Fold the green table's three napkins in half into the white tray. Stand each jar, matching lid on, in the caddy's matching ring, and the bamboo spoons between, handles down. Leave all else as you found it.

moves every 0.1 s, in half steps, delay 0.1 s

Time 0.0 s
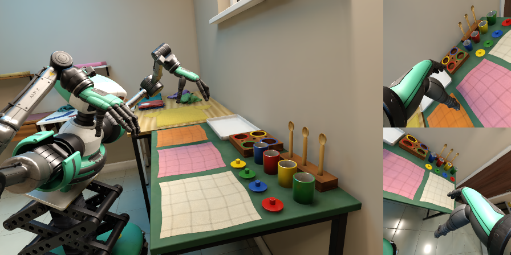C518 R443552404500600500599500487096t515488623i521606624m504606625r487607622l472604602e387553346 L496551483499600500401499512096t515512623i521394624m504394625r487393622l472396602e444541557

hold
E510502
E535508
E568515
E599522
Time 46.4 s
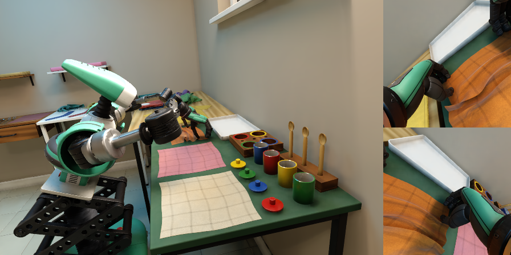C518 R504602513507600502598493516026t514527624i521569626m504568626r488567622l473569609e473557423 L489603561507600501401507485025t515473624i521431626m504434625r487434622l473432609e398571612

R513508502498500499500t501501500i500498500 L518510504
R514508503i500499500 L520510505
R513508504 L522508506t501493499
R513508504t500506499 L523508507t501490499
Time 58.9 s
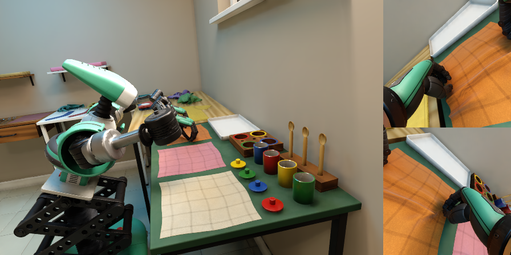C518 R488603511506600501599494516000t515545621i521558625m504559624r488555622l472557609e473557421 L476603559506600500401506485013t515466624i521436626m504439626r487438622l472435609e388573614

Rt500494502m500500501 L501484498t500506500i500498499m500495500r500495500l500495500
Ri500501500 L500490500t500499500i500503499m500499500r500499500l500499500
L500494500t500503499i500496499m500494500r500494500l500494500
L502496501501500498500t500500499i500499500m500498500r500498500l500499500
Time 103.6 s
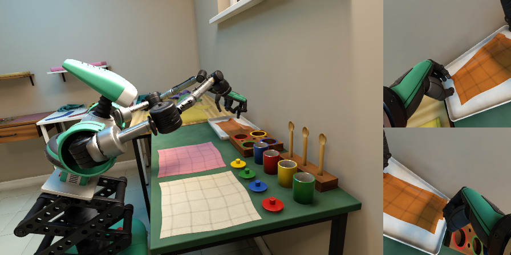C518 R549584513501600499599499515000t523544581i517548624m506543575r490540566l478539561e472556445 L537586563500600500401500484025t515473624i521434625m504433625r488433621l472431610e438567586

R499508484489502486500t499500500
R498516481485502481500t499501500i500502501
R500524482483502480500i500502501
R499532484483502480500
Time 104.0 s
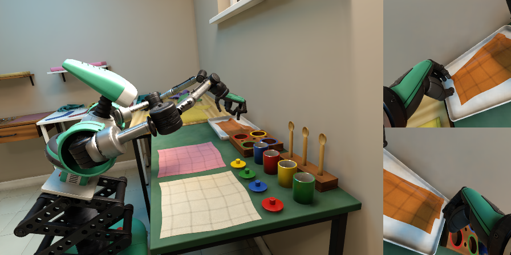C518 R549585510510599491598491515000t522543580i518546624m506543575r490540566l478539560e473556441 L537586563500600500401500484025t515473624i521434625m504433625r488433621l472431610e438567586

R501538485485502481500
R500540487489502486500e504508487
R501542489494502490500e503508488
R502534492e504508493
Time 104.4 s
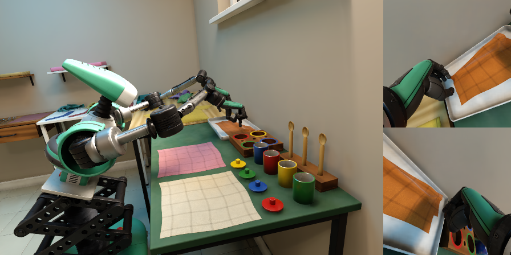C518 R550593507522595479597481515000t521544580i518547624m506543575r490540566l478539560e474557438 L537586563500600500401500484025t515473624i521434625m504433625r488433621l472431610e438567586

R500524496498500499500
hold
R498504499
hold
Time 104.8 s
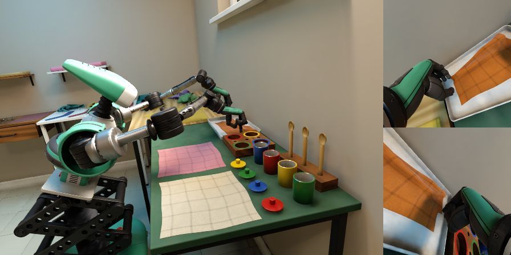C518 R550598506524594477597479515000t521544580i518547624m506543575r490540566l478539560e474559437 L537586563500600500401500484025t515473624i521434625m504433625r488433621l472431610e438567586

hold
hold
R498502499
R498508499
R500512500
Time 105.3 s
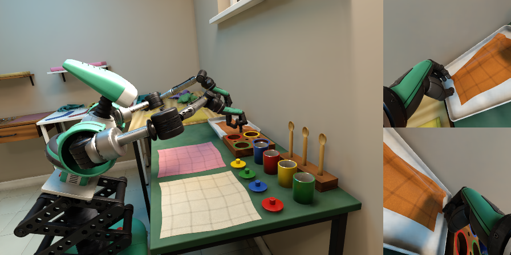C518 R550599506524594478597479515000t521544580i518547624m506543575r490540566l478539560e474559437 L537586563500600500401500484025t515473624i521434625m504433625r488433621l472431610e438567586

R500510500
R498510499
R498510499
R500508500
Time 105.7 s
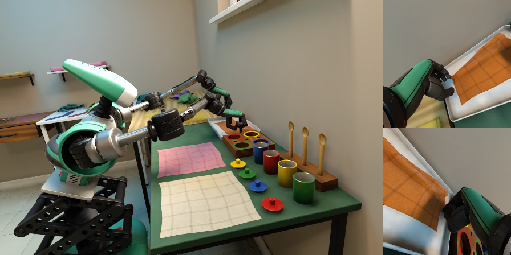C518 R550601505524594477597479515000t521544580i518547624m506543575r490540566l478539560e474560436 L537586563500600500401500484025t515473624i521434625m504433625r488433621l472431610e438567586

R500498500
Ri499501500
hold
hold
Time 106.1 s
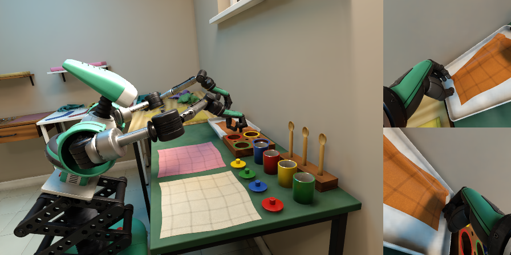C518 R550602505524594477597479515000t521544580i518547624m506543575r490540566l478539560e474560436 L537586563500600500401500484025t515473624i521434625m504433625r488433621l472431610e438567586

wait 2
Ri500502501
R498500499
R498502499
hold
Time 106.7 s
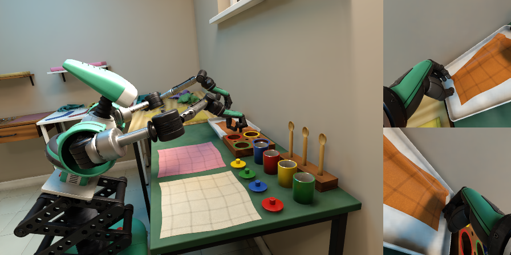C518 R550602505524594477597479515000t521544580i518547624m506543575r490540566l478539560e474560436 L537586563500600500401500484025t515473624i521434625m504433625r488433621l472431610e438567586

R501504498
R496504498
R491504496i499501500
R488502497
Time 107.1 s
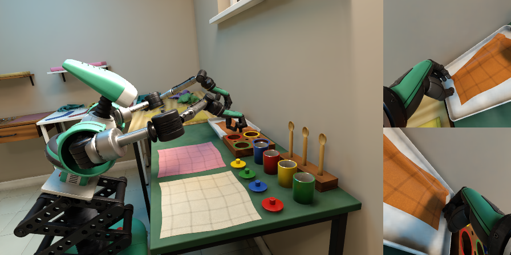C518 R549602505524594478597479515000t521544580i517549625m506543575r490540566l478539560e474560436 L537586563500600500401500484025t515473624i521434625m504433625r488433621l472431610e438567586

R487502496
R487502496
R487500496i499502501
R487500496
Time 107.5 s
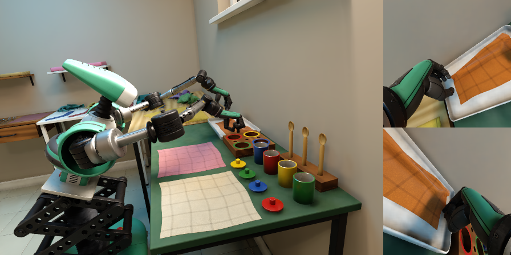C518 R546602505524594478597479515000t521544580i517547624m506543575r490540566l478539560e475560434 L537586563500600500401500484025t515473624i521434625m504433625r488433621l472431610e438567586

R487500496
R487500496
R487500496
R487500496
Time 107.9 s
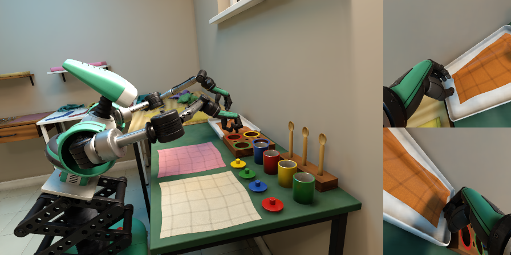C518 R544602504524594478597479515000t521544580i517550625m506543575r490540566l478539560e474560432 L537586563500600500401500484025t515473624i521434625m504433625r488433621l472431610e438567586

R486500497
R487500496i500498499
R487500496
R488500497i500498499
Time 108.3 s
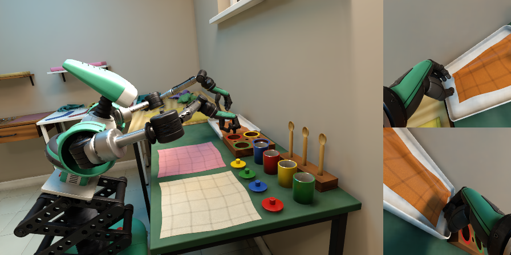C518 R541602504524594478597479515000t521544580i517549625m506543575r490540566l478539560e474560431 L537586563500600500401500484025t515473624i521434625m504433625r488433621l472431610e438567586

R488500497i500497499
R487500496
R487502496
R490502497
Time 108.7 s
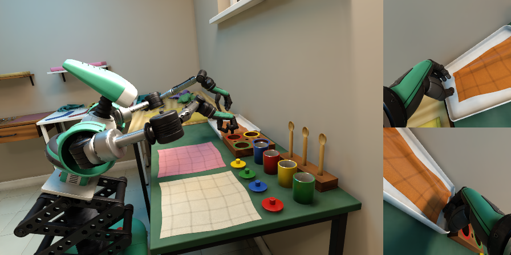C518 R538602503524594478597479515000t521544580i517547624m506543575r490540566l478539560e474559429 L537586563500600500401500484025t515473624i521434625m504433625r488433621l472431610e438567586

Ri500498499
hold
hold
R497490501i500499500
R497476501i500498500
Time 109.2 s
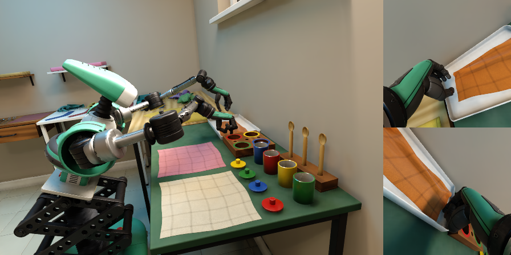C518 R537602503524594478597479515000t521544580i517547624m506543575r490540566l478539560e474559429 L537586563500600500401500484025t515473624i521434625m504433625r488433621l472431610e438567586

R500460504503500504500i500499500
R503452508507498508500i500501500
R512454517511498514500
R520460528515498519500
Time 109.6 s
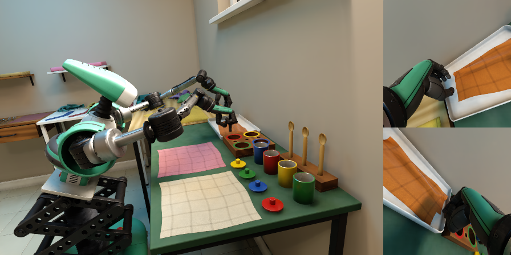C518 R538594504520596481597482515000t521544580i518546624m506543575r490540566l478539560e474557429 L537586563500600500401500484025t515473624i521434625m504433625r488433621l472431610e438567586

R528470538516498521500
R533478543515498519500
R529486536511498514500
R521494526507498508500
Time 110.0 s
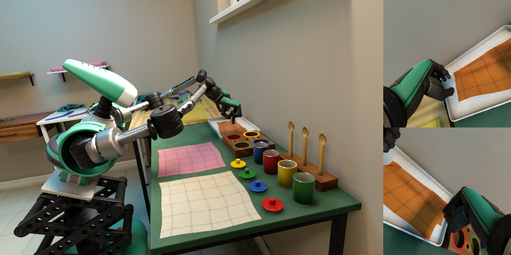C518 R544588512507600493599494515000t521544580i518546624m506543575r490540566l478539560e474557438 L537586563500600500401500484025t515473624i521434625m504433625r488433621l472431610e438567586

R510498512
hold
hold
hold
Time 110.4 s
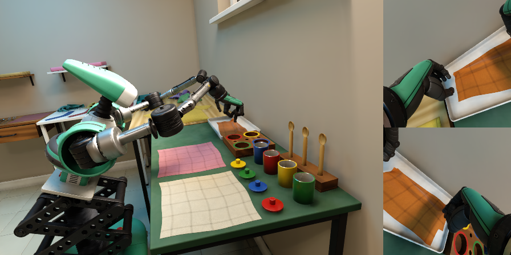C518 R546588514504600495599497516000t521544580i518546624m506543575r490540566l478539560e473558443 L537586563500600500401500484025t515473624i521434625m504433625r488433621l472431610e438567586

hold
Rt500500502i499505501
Rt499499517i498519505m499501511r500499505
Rt497482538i500540505m498509531r499502526l500498514
Rt495454541i501551501m498538547r498529551l498510538
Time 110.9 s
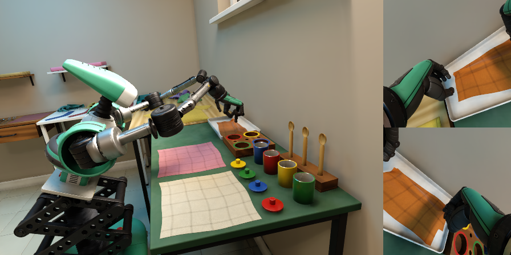C518 R546588514505600495599496516000t521544590i517554626m506543581r490539569l478539560e473558443 L537586563500600500401500484025t515473624i521434625m504433625r488433621l472431610e438567586

Rt495449526i503538498m498560538r498557550l494542547
Rt497460507i504525495m499553519r499559529l493562529
Rm501527503r500536507l496554505
Rt500492498m501510499r500517498l500525496
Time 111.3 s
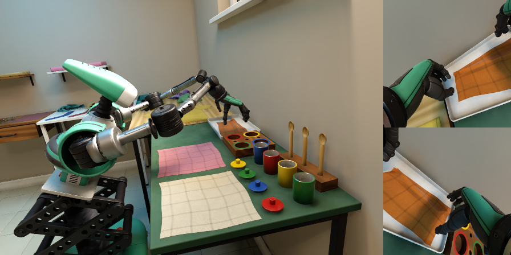C518 R546588514505600495599496516094t515492624i520602625m503601626r488594623l472585609e473558443 L537586563500600500401500484025t515473624i521434625m504433625r488433621l472431610e438567586

Rr500510498l501509496
Rt500499500i501500500m500502500r499506499l501502499
R500498500502500501500i500499500l500504498
Rt500504501i500497501m500497500r500497500l500499501
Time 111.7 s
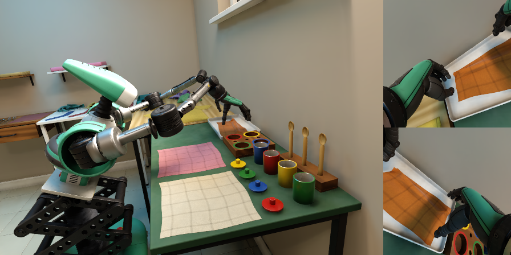C518 R546588514505600495599496516096t515488623i521605624m504606625r488606622l473601604e473558443 L537586563500600500401500484025t515473624i521434625m504433625r488433621l472431610e438567586

R499500502501500503500l500499501
R500500504501500503500t500507501i500494501m500497500l500499500
R502500505501500503500t500503501i500497501m500499500r500495500l500498501
R502498505503500504500t500511502i500494501m500497500r500493500l500496502
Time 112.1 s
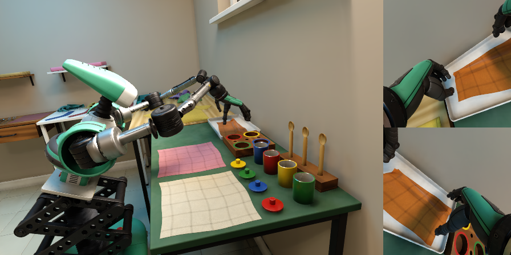C518 R546588515503600496599498516093t515493624i521600625m504602625r488603622l473600605e473558443 L537586563500600500401500484025t515473624i521434625m504433625r488433621l472431610e438567586

R503498504502500505500t500504500i500498500r500498500
R505500503i500493499m500492500r500495500l500495502
R507502504501500503500t499500499i500498499m500494500r500495500
R508502506503500504500t499505499i500495499m500493500r500492500l500495502
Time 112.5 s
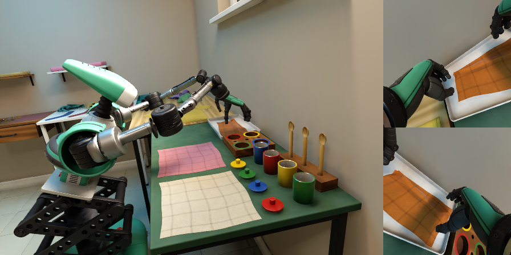C518 R547589516500600497599500516082t516499625i521594625m504597625r488597622l473594608e473558446 L537586563500600500401500484025t515473624i521434625m504433625r488433621l472431610e438567586

R509502504503500504500t500505500i500494500m500495500l499497501
R510504503503500504500t500505500m500492500r500495500l499496500
R510512503501500503500t500506500i500493500m500495500r500495500l500497500
R508520502i500494500m500495500r500495500l500499499
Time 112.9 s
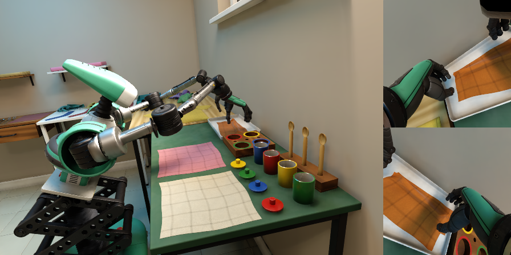C518 R549590516497600499599503516069t515504624i521588625m504589625r488589622l473585610e472559449 L537586563500600500401500484025t515473624i521434625m504433625r488433621l472431610e438567586

R508524502500500500500t500505500m500495500r500495500l499502499e501504503
R506520501t500506500i500496500m500498500l499502498
R502510501t501518499i500490500m500495500
Rt500504500i500498500m500499500
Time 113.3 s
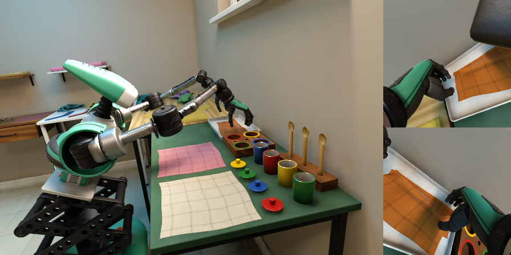C518 R551594517497600499599503516057t515511624i521582625m504584625r488584622l473584610e473560450 L537586563499600500401499484025t515473624i521434625m504433625r488433621l472431610e438568586

Rt500497500i500503500
Rl500501500
hold
hold
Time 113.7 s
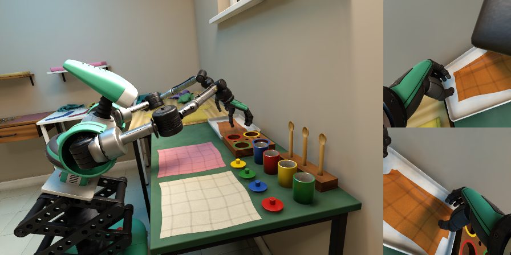C518 R551594517497600499599503516055t515512624i521582625m504583625r488583622l472585609e473561450 L537586563500600500401500484025t515473624i521434625m504433625r488433621l472431610e438567586

R501502498t500499500
R501508498
R500512500
R500510500
R500510500
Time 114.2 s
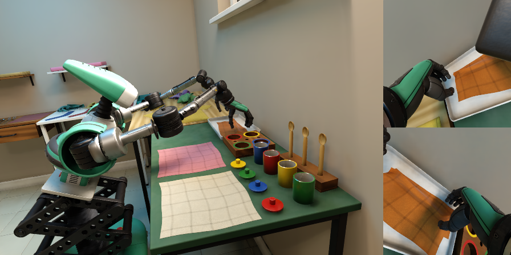C518 R551596517497600499599503516057t515511624i521583625m504583625r488583622l472586609e473561450 L537586563500600500401500484025t515473624i521434625m504433625r488433621l472431610e438568586

R500510500
R500510500
R501510498
R500510500
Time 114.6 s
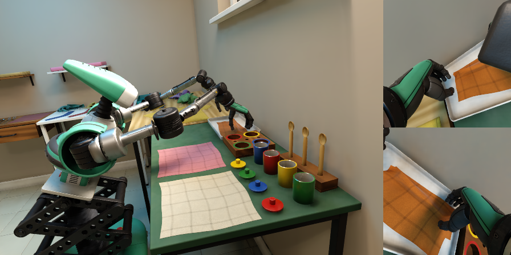C518 R551598517497600499599503516057t515511624i521583625m504583625r488583622l472586609e473562449 L537586563500600500401500484025t515473624i521434625m504433625r488433621l472431610e438568586

R502510501
R500510500501500498500
R500506500
hold
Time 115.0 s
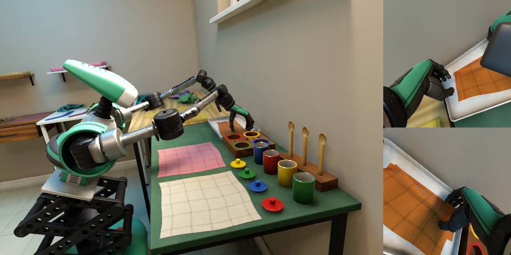C518 R551601517497600499599503516057t515511624i521583625m504583625r488583622l472586609e473564449 L537586563500600500401500484025t515473624i521434625m504433625r488433621l472431610e438568586

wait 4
R498498499
hold
hold
R502498501t500501500i500498500m500499500r500499500l500498500
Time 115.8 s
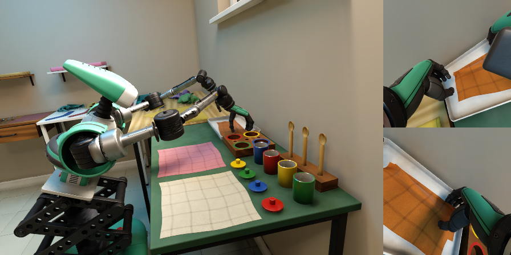C518 R551601517498600499599502516057t515511624i521583625m504583625r488583622l472586609e474564448 L537586563500600500401500484025t515473624i521434625m504433625r488433621l472431610e438568586

R504498500t500503500r500495500l500495500
R504498502t500509500i500495500m500498500r500494500l500494500
R504498502t500505500m499496500r500496500
R504498500i500496500m499495500r500498500
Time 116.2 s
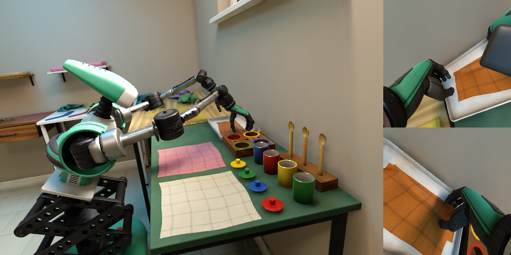C518 R552601517498600499599502516050t515516624i521580625m504582625r488579622l472580609e473564449 L537586563500600500401500484025t515473624i521434625m504433625r488433621l472431610e438568586

R504498500t500502500i500496500m500495500r500497500l500498500
R504500502t500499500i501500500m500499500l500497500
R504500502t500505500i500498500m500499500r500495500l500496500
Rt500501500i500498500m500498500r500498500
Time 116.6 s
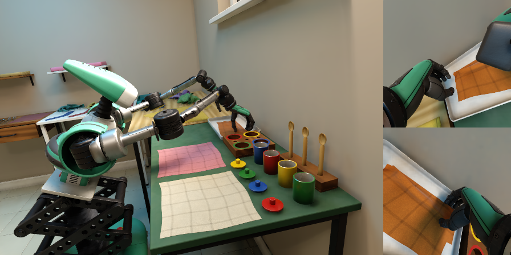C518 R553601517498600499599503516044t515517624i521577625m504577625r488576622l472577609e473564451 L537586563500600500401500484025t515473624i521434625m504433625r488433621l472431610e438568586

R504498500t500502500i500499500m500499500r500497500l500497500
R504498500t501508499i500495500m500497500r500497500l500497500
R504498502t501516497i500492499m500495499
R504498502t501517497i500491499r500497500l500498500
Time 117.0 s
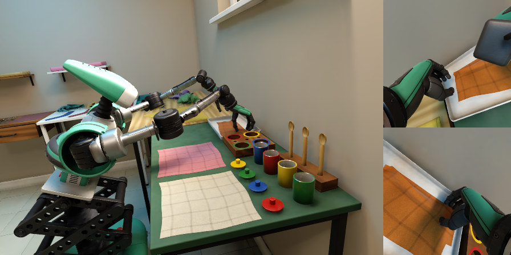C518 R554601517498600499599503516036t516523624i521573625m504575625r488572622l472573609e473564452 L537586563500600500401500484025t515473624i521434625m504433625r488433621l472431610e438568586

R504498500t501513497i500492499m500494499r500496500l500496500
R504500500t500508498i500494499m500495500r500495500l500495500
R504500502t500505499i500495499m500495500r500495500l500495500
R504498502t500504499i500495499m500495500r500496500l500496500
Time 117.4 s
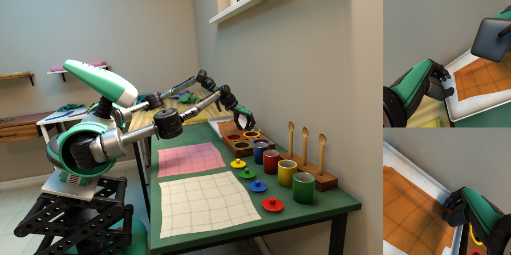C518 R555601517498600499599502516011t516539621i521563624m504568624r488567622l472569609e472564454 L537586563500600500401500484025t515473624i521434625m504433625r488433621l472431610e438568586

R504498502t500504499m500496499r500496500l500496500
R504498500i500496499m500496499l500496500
R504500502t500503500i500497500m500497500r500497500
Rl501498500
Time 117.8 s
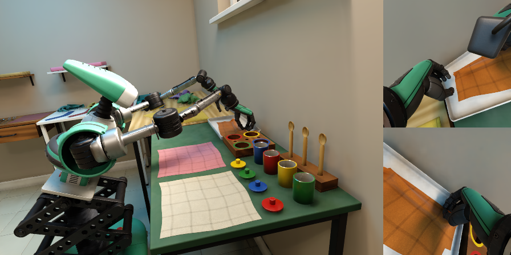C518 R556601518498600499599503516002t516543620i521558623m504563623r488562622l472564609e472564456 L537586563500600500401500484025t515473624i521434625m504433625r488433621l472431610e438568586

R500498500t499487505i500507503m500503502r500501500l501501500
Ri500505502m500501501r499500500l501500500
Rr500502500l500502500
Rt499496501r500501500
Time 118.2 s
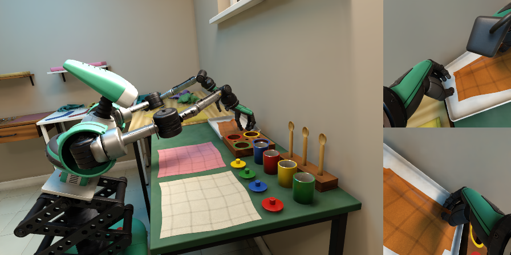C518 R556601518498600499599503516015t516533624i521563625m504564625r487562622l473564609e471564456 L537586563500600500401500484025t515473624i521434625m504433625r488433621l472431610e438568586

hold
hold
R498490499501500498500t500498500i500501500m500501500r500502500l500502500
R495480497501500494500t500497500i500503500m500502500r500503500l500503500
R480478495503500488500t500497500m500503500r500503500l500503500
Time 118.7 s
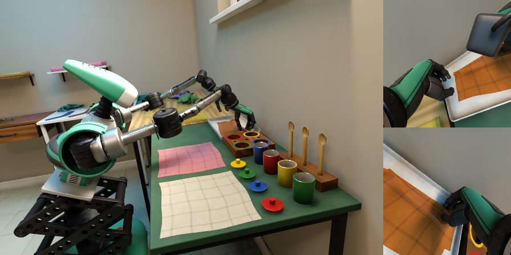C518 R556600518499600500599501516018t515530625i521563625m504564625r488564622l473566609e472564456 L537586563500600500401500484025t515473624i521434625m504433625r488433621l472431610e438568586

R465484490503500484500
R452492485504500482500t500498500i500502500m500502500r500502500l500502500
R444500486503500484500
R457516492503500490500
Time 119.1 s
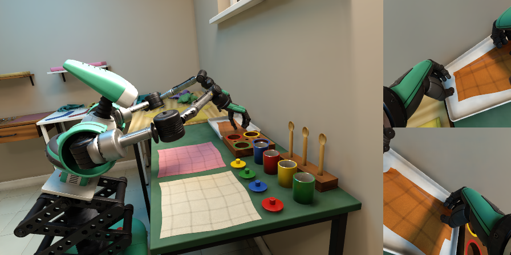C518 R549597516511599502598489515023t515528625i521566625m504566625r488567622l472569609e475563441 L537586563500600500401500484025t515473624i521434625m504433625r488433621l472431610e438568586

R479524497
R494518499
hold
hold
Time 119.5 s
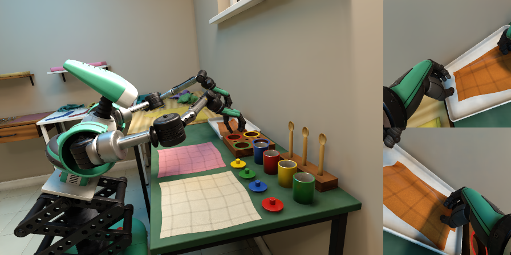C518 R545600516514599502598486515025t515527625i521567625m504567625r488567622l472569609e475564435 L537586563499600500401499484025t515473624i521434625m504433625r488433621l472431610e438568586

R497498501
hold
R500502500
R500504500
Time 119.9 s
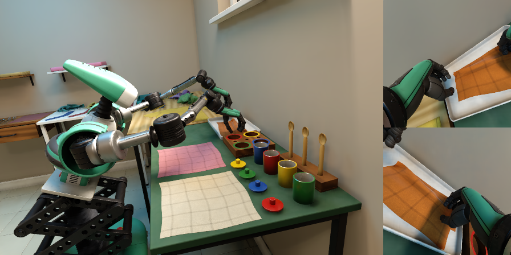C518 R545600516514599502598486515025t515527625i521567625m504567625r488567622l472569609e475564435 L537586563500600500401500484025t515473624i521434625m504433625r488433621l472431610e438568586

R500504500
R500504500
R506504501
R510504503
R513504502
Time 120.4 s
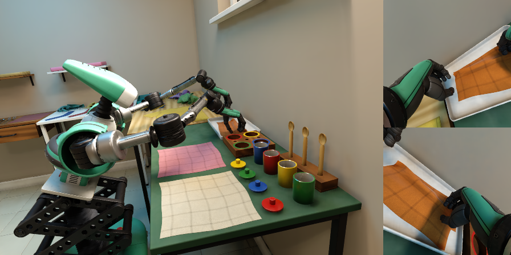C518 R545601516514599502598486515025t515527625i521567625m504567625r488567622l472569609e475565435 L537586563500600500401500484025t515473624i521434625m504433625r488433621l472431610e438568586

R513504502t501500500
R513504502
R513504502
R513502502
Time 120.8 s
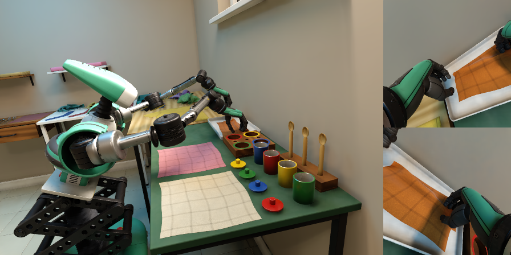C518 R548601516514599502598486515024t515527624i521567625m504567625r488567622l472569609e475565437 L537586563500600500401500484025t515473624i521434625m504433625r488433621l472431610e438568586

R515502501
R514502503t500499500
R513502502
hold
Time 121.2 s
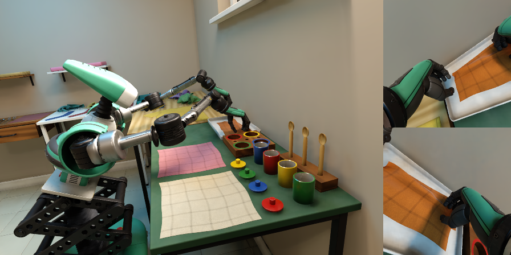C518 R551601516514599502598486515025t515527624i521567625m504567625r488567622l472569609e475565439 L537586563500600500401500484025t515473624i521434625m504433625r488433621l472431610e438568586

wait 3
R501504498
R498504499t500501500
R491504500
R487504500
